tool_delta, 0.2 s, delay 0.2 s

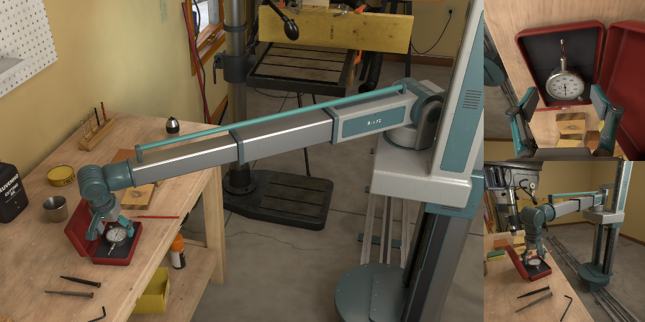R -390 965 1026, 5 97 23, -99 1 17, 80. Base. Camera 954, -1 58 82, 100 2 0

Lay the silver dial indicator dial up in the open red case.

R480476425500500500516 B500500500
